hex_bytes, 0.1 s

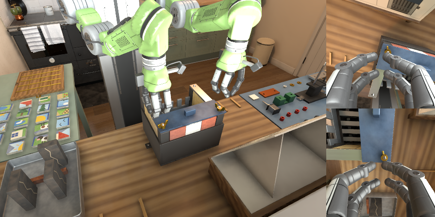R -24 376 446, 1 100 0, 43 -1 -90, 9, tips 18 -16 146, 18 9 145, -18 15 146, -18 -9 145. L 209 375 543, 0 100 -1, -81 -1 -59, 8, tips 19 11 145, 18 -13 146, -18 -10 145, -18 14 146. Base. Camera 631, -1 64 77, 100 1 0

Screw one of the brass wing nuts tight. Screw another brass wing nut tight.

71A7497B9800800800AC28007C080080084B8048008438008007B680478D6F37B7800800800B2B8008508038007B97FE8007B4802800849805800800800
